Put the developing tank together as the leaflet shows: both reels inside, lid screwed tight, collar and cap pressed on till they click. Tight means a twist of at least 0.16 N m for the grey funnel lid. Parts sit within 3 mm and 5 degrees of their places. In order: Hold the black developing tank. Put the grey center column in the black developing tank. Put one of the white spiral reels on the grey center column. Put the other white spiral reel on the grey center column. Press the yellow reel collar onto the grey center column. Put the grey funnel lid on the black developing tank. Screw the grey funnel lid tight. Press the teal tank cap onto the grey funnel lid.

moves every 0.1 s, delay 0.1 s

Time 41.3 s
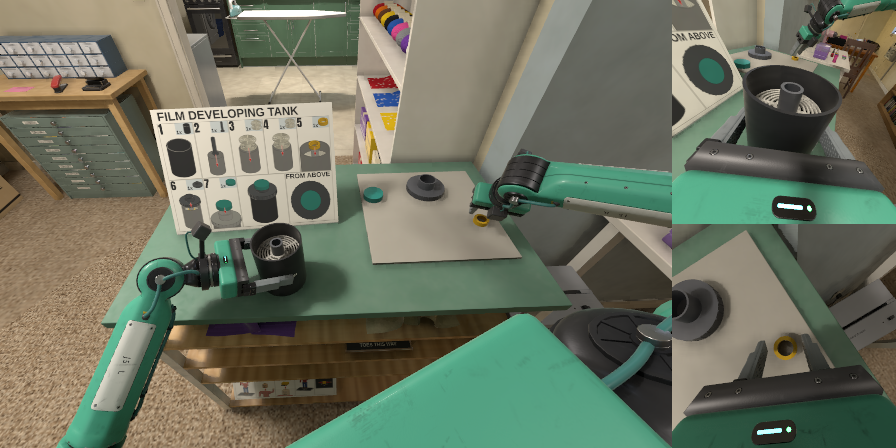C546 R598623382518585550594500466052e649549290 L473616339589526538539500408098e400643238

R500510499
R500505499
R500501499
hold
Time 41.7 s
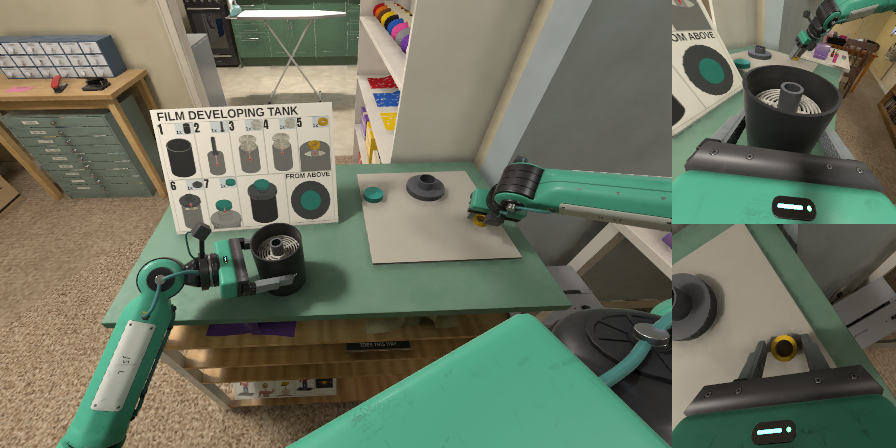C546 R598626382518585550594500466052e648549292 L473616339589526538539500408098e400643238

R499499498500500500472
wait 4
R500498499
hold
hold
hold
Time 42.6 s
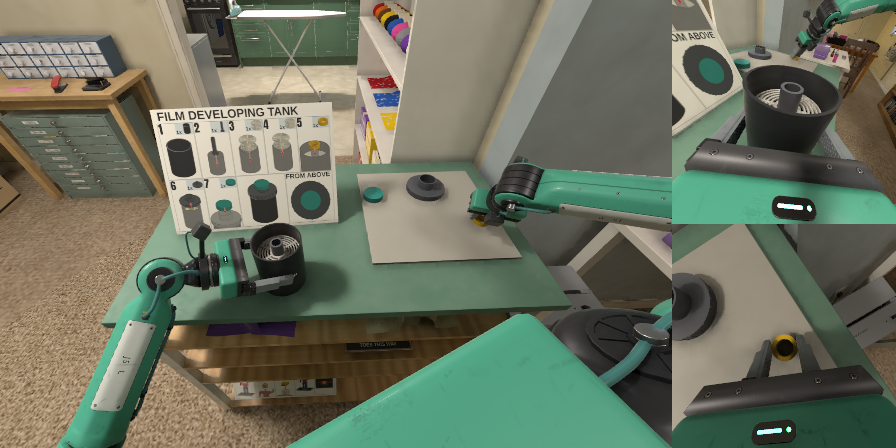C546 R598626382518585549594500466036e648549292 L473616339589526538539500408098e400643238

R499493499
R498486499501498500500
R491475496501494500500
R481467493500490500500
R465465488500488500500
